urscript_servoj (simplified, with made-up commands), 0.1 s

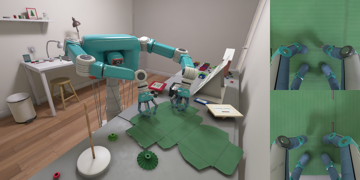R joints 83 11 -80 66 -119 67 17, 559 52 27, 40 11 -91, -44 -85 -29, 41, tips 0 -28 123, 28 0 123, 0 26 122, -26 0 122. L joints 67 50 -66 73 -87 68 -87, 574 243 26, 9 -29 -95, -51 -84 20, 43, tips 0 28 123, 28 0 123, 0 -28 122, -27 0 122. Torso joints 384. Base. Camera 1085 -283 464, -82 38 -43, 42 91 2
right: servoj([1.4550, 0.1933, -1.3968, 1.1438, -2.0790, 1.1710, 0.2985])
right: rq_move(173)
right: set_thumb([0.000, -0.028, 0.123])
right: set_index([0.028, 0.000, 0.123])
right: set_middle([0.000, 0.026, 0.122])
right: set_ring([-0.026, 0.000, 0.122])
left: servoj([1.1761, 0.8739, -1.1588, 1.2771, -1.5269, 1.1902, -1.5233])
left: rq_move(168)
left: set_thumb([0.000, 0.028, 0.123])
left: set_index([0.028, 0.000, 0.123])
left: set_middle([0.000, -0.028, 0.122])
left: set_ring([-0.027, 0.000, 0.122])
set_torso([0.384])
set_base([0.000, 0.000, 0.0000])

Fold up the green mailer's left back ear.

right: servoj([1.4468, 0.1959, -1.4015, 1.1540, -2.0777, 1.1677, 0.2964])
right: rq_move(164)
right: set_thumb([0.000, -0.029, 0.123])
right: set_index([0.029, 0.000, 0.123])
right: set_middle([0.000, 0.030, 0.124])
right: set_ring([-0.030, 0.000, 0.124])
left: servoj([1.1627, 0.8859, -1.1627, 1.3074, -1.5319, 1.1819, -1.4982])
left: rq_move(166)
left: set_index([0.028, 0.000, 0.124])
left: set_middle([0.000, -0.028, 0.124])
left: set_ring([-0.030, 0.000, 0.124])
set_base([0.000, 0.000, -0.0002])
